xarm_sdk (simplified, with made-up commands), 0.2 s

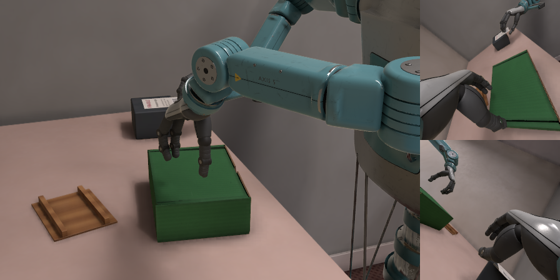R 467 -370 99, 75 35 -56, 49 27 83, 30, tips 15 25 124, 21 69 125, 4 69 125. L 560 32 138, 1 -1 -100, -42 91 -1, 72, tips 15 -3 124, 21 -90 126, 4 -90 126. Base. Camera 733 835 525, -24 -89 -39, -97 26 0
right.set_servo_cartesian([467.2, -370.2, 98.6, 123.9, 2.1, 116.4])
right.set_gripper_position(263)
right.move_thumb(15.1, 24.6, 124.1)
right.move_index(21.2, 69.3, 125.1)
right.move_middle(4.2, 69.3, 125.4)
left.set_servo_cartesian([559.5, 32.2, 138.3, -179.4, 0.3, -155.4])
left.set_gripper_position(637)
left.move_thumb(14.6, -3.4, 124.5)
left.move_index(21.4, -90.2, 125.7)
left.move_middle(4.0, -90.4, 125.8)
base.move(0.0, 0.0, 0.0)

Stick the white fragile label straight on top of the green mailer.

right.set_servo_cartesian([437.7, -415.8, 93.0, 121.2, -6.4, 112.3])
right.set_gripper_position(262)
right.move_thumb(15.2, 24.4, 124.1)
right.move_index(21.3, 70.0, 125.1)
right.move_middle(4.2, 69.0, 125.1)
left.set_servo_cartesian([576.6, 48.7, 144.7, -180.1, 0.2, -165.8])
left.move_thumb(15.0, -3.9, 124.5)
left.move_index(21.4, -90.4, 125.7)
left.move_middle(4.0, -90.6, 125.9)
